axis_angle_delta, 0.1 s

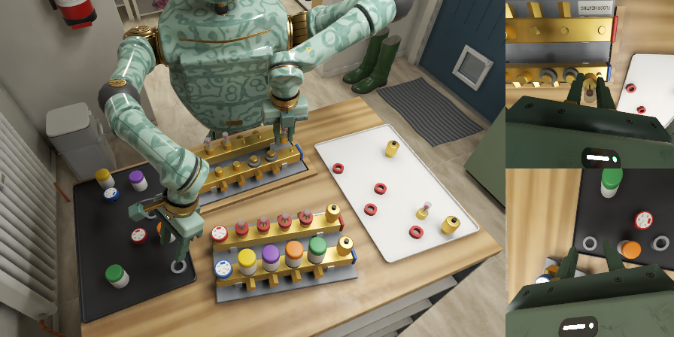R 704 -155 93, 23 -30 -93, -79 -61 0, 46. L 426 131 112, 0 1 -100, -3 100 1, 24. Base. Camera 1056 15 767, -63 3 -78, 10 99 -4

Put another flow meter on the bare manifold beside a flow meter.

right position: 0.6 -0.4 -0.6; rotation: -0.65 -0.48 -0.58 2.5
left position: -2.4 -5.6 0.8; rotation: -0.08 0.00 1.00 7.4; gripper: 0.1
base: 0.0 0.0 0.0
